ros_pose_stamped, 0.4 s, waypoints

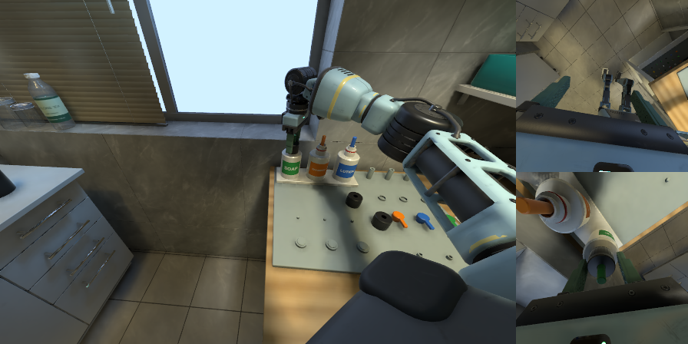R 622 -459 150, 0 0 -100, -46 89 1, 53. L 363 236 350, 0 0 -100, 0 -100 0, 110. Base. Head -33 36. Camera 209 -47 457, 68 -44 -59, -54 -84 0
right_pose: {position: {x: 0.6215, y: -0.4593, z: 0.1496}, orientation: {x: 0.235, y: -0.972, z: -0.003, w: 0.001}}
right_gripper: {position: 0.0528}
left_pose: {position: {x: 0.3626, y: 0.2359, z: 0.3505}, orientation: {x: 1.000, y: 0.001, z: 0.000, w: 0.000}}
left_gripper: {position: 0.1100}
base: {forward: 0.0000, left: 0.0000, turn_left: 0.000}
head: {pan: -0.574, tilt: 0.637}

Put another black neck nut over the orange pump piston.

right_pose: {position: {x: 0.6222, y: -0.4600, z: 0.1695}, orientation: {x: 0.235, y: -0.972, z: -0.003, w: 0.001}}
left_pose: {position: {x: 0.3624, y: 0.2358, z: 0.3505}, orientation: {x: 1.000, y: 0.001, z: 0.000, w: 0.000}}
base: {forward: 0.0001, left: -0.0001, turn_left: 0.000}
